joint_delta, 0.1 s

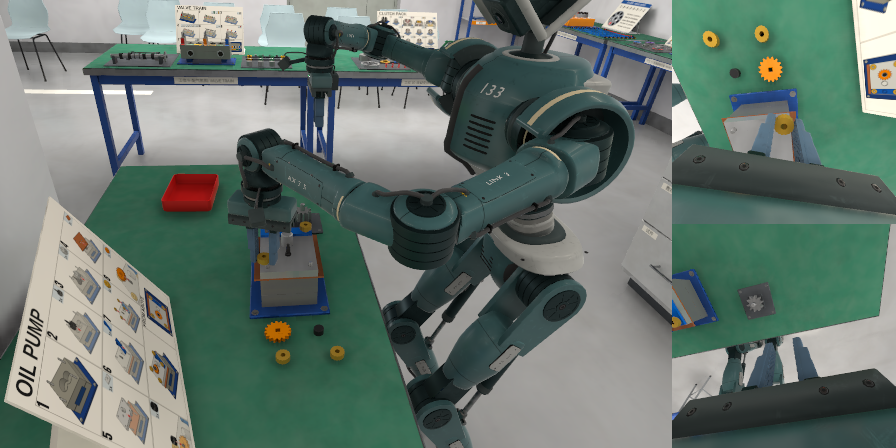R joints 100 64 -85 116 -79 101 -127, 392 -277 260, 0 0 -100, 0 -100 0, 26. L joints 79 27 -79 80 79 -94 122, 536 134 142, 1 0 -100, 95 -33 1, 25. Torso joints 384. Base. Camera 526 830 638, -15 -84 -52, -99 14 4

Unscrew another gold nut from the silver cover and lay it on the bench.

L491534493490501516204475 B500500500
